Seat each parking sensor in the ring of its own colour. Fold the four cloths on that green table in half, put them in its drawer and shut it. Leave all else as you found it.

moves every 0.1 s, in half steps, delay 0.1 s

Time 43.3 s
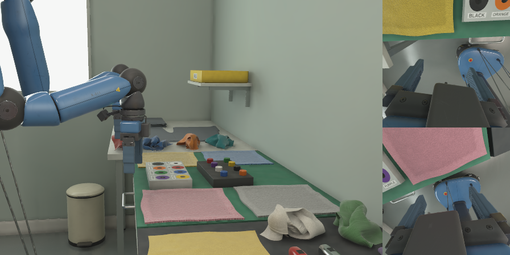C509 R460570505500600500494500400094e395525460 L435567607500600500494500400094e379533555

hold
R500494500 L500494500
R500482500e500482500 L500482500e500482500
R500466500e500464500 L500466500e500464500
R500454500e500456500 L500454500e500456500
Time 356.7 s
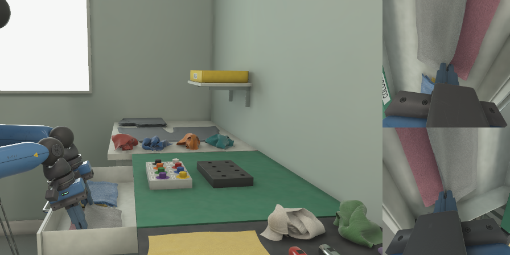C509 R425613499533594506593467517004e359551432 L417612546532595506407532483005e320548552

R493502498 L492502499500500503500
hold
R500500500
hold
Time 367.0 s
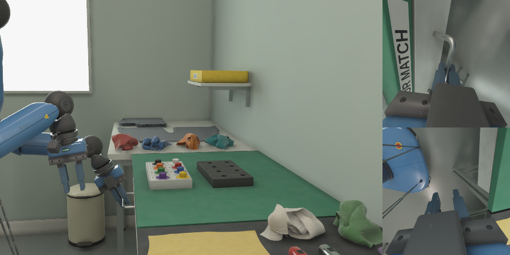C509 R422585498514599503597486518030e364552439 L445619564546588508413547485010e340551547

L506498505
hold
hold
L502498503502498499515
L500498503
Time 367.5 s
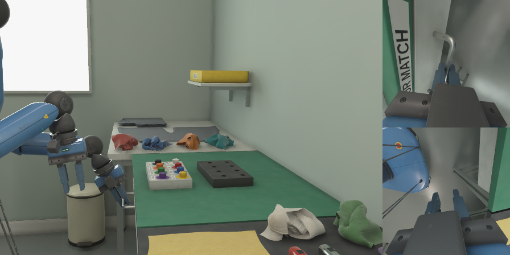C509 R422585498514599503597486518030e364552439 L445619564546588508413547485010e341551547

hold
L500496503500498500500
L493490500
L489484498
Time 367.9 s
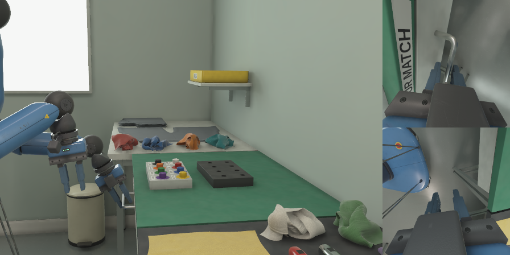C509 R422585498514599503597486518030e364551439 L445618565546588508413547484025e340551547

L488482497
L486480498
L480468497
L476456495
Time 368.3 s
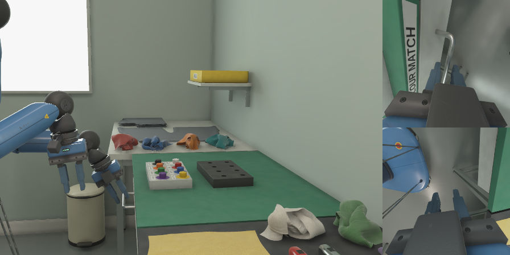C509 R422585498514599503597486518030e364552439 L442614564546588509413547484025e337551547

L474450495
L475450496500500500509
L469454498500500503500
R500496497500500500509 L463456500499500506517
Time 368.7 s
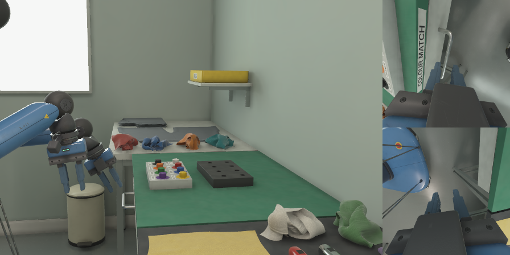C509 R422585498514599503597486518030e364552439 L436603563546588509413547484025e331550546

R502486486500500497500 L460458500499500506500
R504476472500500497520 L458458501499500506513
R504470465500500497500 L458458501498500507500
R505468464501500494517 L461456501498500507511
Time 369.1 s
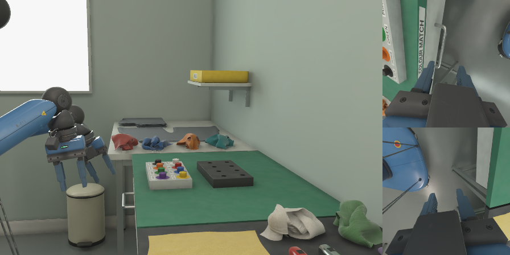C509 R422581494515599503597484518050e363551438 L427593563542590508411543484050e325549545

R506470465501500494500 L467452502499500506500
R505470466499500496511 L471446504500500507511
R505470466499500496500 L473444508499500508500
R506470465501500494511 L476444508498500507511
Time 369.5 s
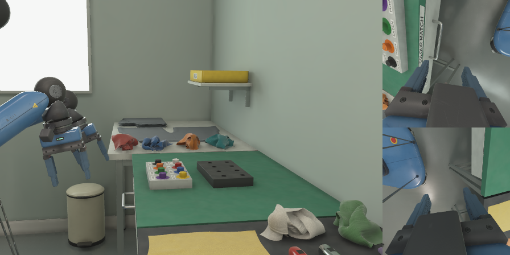C509 R424574486519598504596481518072e360551436 L420582564538592507409538483072e322548543

R506470465 L475444506498500507500
R505470466499500496511 L473444508499500508511
R505470466501500494500 L473444508500500507500
R506474468501500494500 L476448508500500507500
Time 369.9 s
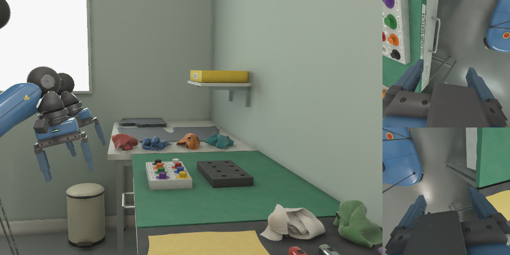C509 R425568479522597505596477518094e357551435 L414570565533594506407533483094e325549542

R503486480 L485468504
R501496494
hold
hold
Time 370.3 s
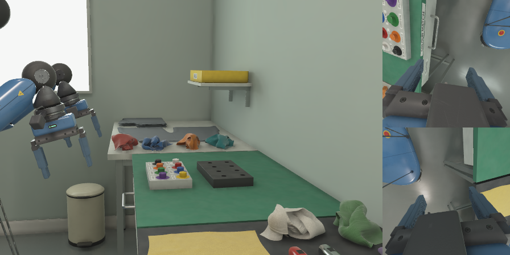C509 R425565475524597505595475518094e355551435 L411564566530595506406531483094e328549543

R500500500
hold
hold
hold
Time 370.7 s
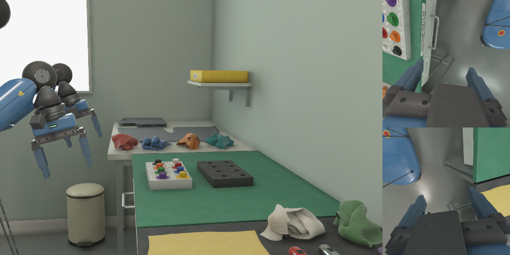C509 R426565475524597505595475518094e355551435 L411564566530595506406531483094e328549543

hold
hold
hold
hold
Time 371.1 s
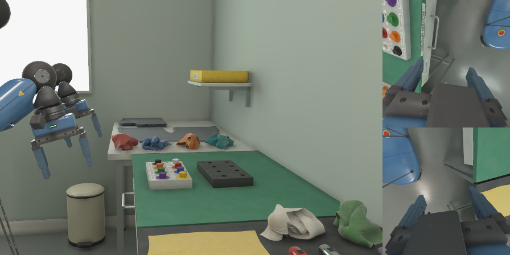C509 R426565475524597505595475518094e355551435 L411564566530595506406531483094e328549543

done
